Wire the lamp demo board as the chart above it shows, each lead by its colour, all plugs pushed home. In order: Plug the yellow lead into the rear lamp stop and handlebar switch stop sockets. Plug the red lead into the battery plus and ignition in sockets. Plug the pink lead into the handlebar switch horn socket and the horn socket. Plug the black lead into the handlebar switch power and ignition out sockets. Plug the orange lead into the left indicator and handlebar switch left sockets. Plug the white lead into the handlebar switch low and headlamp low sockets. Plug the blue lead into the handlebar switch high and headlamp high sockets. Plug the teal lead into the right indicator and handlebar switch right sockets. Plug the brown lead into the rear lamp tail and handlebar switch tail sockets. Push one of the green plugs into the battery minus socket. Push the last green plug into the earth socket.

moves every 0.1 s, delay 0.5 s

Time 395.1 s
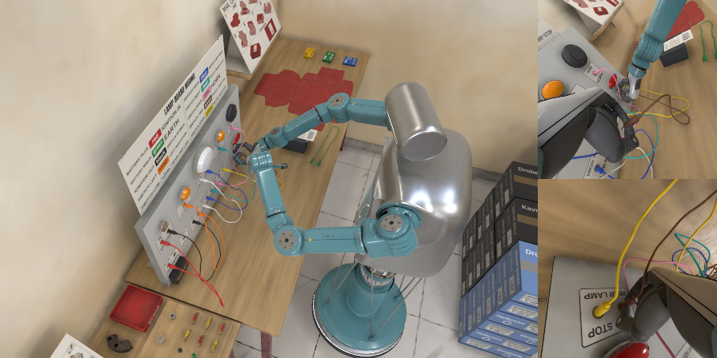C550 R459808544406507534480570432002t517534606i519556608m506546562e569751551 L487785490500600500534500406000t518464605i519444607m506455563e516756402

hold
hold
R496502503
R500501500
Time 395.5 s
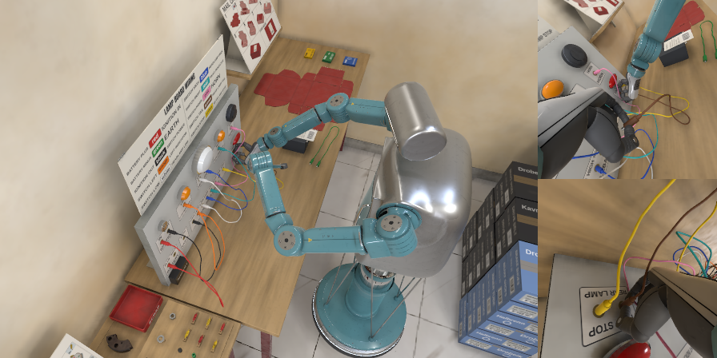C550 R459808544406507534480570432002t517534606i519556608m506546562e569751550 L487785490500600500534500406000t518464605i519444607m506455563e516756402

R502501499
R506501497
R519502494
R530503491
R526502493t503522486i505479484
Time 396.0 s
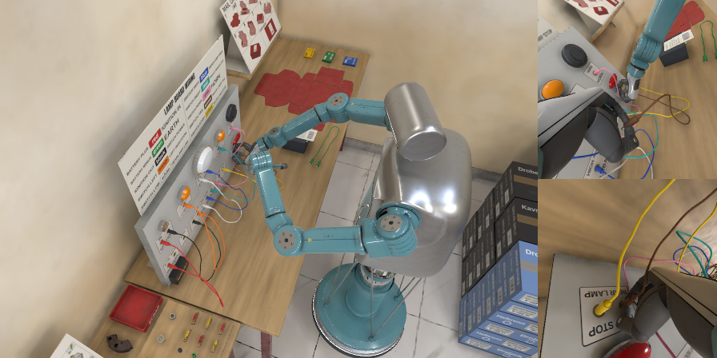C550 R459808544406507535480570432002t517534606i519555608m506546562e570751551 L487785490500600500534500406000t518464605i519444607m506455563e516756402

hold
Rt503520488i504481486
Rt503516490i504484489m500500499
Rt502512493i503488492
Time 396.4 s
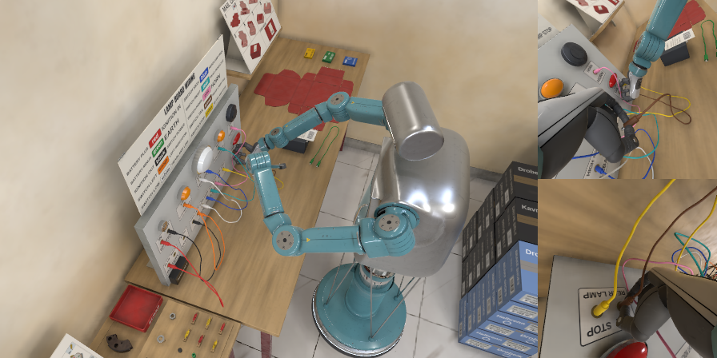C550 R463808543406507535480570432001t517535607i518555610m506546562e575752556 L486786491501600500534500406000t518464605i519444607m506455563e516756402

Rt502511494i503488493
hold
R498500500m500500501
R492499501500498498500
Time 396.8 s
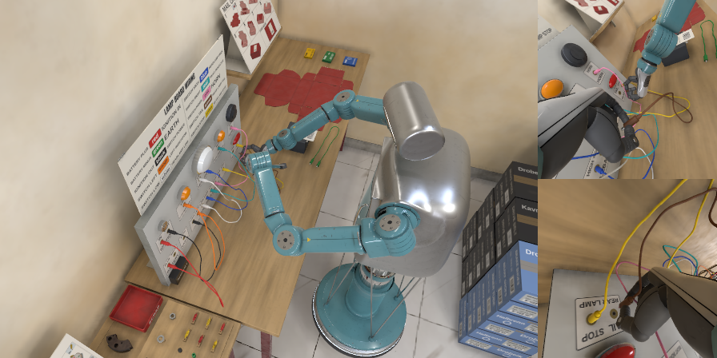C550 R468808542406507535480570432000t517535607i519555610m506546562e577752558 L486785491501600500534500406000t518464605i519444607m506455563e516756402

R487498503499497497500
R487498503t502512494
R490499503500499499500
R494500502
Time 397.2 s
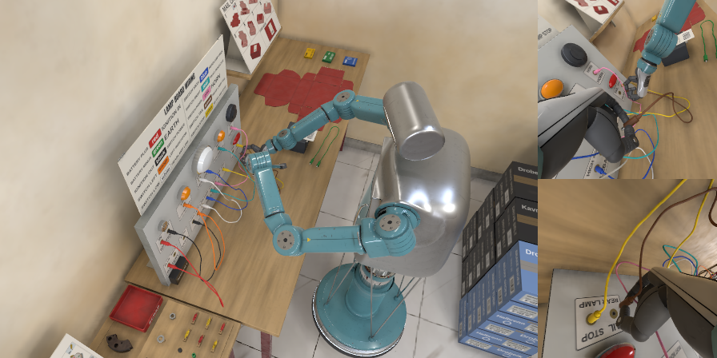C550 R468808542406507535480570432001t517535607i518555609m507546562e577752558 L486785491501600500534500406000t518464605i519444607m506455563e516756402

R495499502t501511494
R496500501
R496500502t501512494
R495501503t502514492i503486491
